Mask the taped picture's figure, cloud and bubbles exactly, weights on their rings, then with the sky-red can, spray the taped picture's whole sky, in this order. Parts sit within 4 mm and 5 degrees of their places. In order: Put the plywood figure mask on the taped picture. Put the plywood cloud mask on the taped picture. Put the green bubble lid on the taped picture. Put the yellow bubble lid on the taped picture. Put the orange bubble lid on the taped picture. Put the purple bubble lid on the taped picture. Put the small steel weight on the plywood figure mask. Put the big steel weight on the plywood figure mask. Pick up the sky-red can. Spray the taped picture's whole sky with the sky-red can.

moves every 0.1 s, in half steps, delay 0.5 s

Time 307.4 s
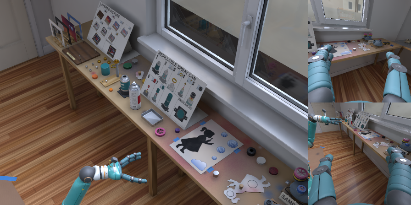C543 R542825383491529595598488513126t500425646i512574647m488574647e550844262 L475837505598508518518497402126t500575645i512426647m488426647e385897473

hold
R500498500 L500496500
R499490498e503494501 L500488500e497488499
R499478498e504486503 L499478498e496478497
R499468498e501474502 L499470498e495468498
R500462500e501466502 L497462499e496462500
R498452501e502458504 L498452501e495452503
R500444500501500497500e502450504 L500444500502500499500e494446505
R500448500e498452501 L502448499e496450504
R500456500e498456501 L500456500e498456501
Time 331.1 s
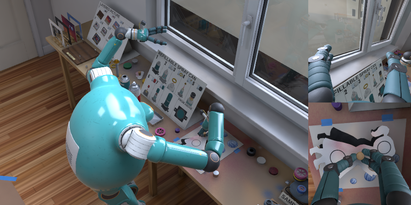C543 R557873587484596523582500557009t500486645i512513646m488511646e550823501 L508779682600507496496497400126t500575645i512426647m488426647e407834669

hold
hold
R499512503500500504500
R496522506500502509500
R493528508501504511500
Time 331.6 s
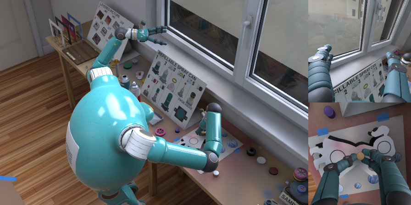C543 R556874589487596525588500547009t500486645i512513646m488511646e549825502 L508779682600507496496497400126t500575645i512426647m488426647e407834669

R495526507503504510500
R496524504502502508500
R498518501
R498514501
R500512500
R500508500
Rt500508497i500491497m500496499
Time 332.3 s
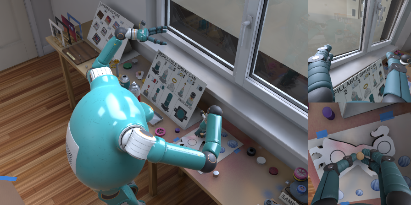C543 R555879590481595526589506546009t500486645i512513646m488511646e547828503 L508779682600507496496497400126t500575645i512426647m488426647e407834669

Rt500503499i500497499m500499500
Rt500499500i500501500m500501500
Rt500498500i500502500m500502500
Rt500497500i500503500m500503500
Rt500496500i500504500m500504500
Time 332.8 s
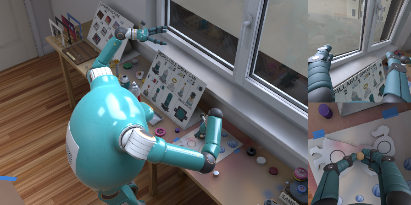C543 R554883591479594526589507545009t500486645i512513646m488511646e546829504 L507779682600507496496497400126t500575645i512426647m488426647e407834669

Rt500492500i500508500m500510500
Rt500494500
Ri500504500m500507501
Rm500505501
Rm500504501
Rm500504501
Rm500504501
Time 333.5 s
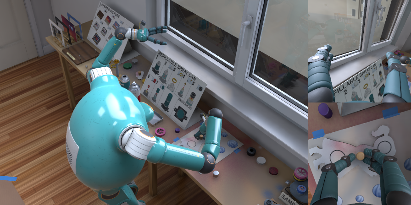C543 R554883591479594526589507545021t500480645i512519647m488516646e546829503 L508779682600507496496497400126t500575645i512426647m488426647e407834669

hold
hold
R500498500
R500496500
hold
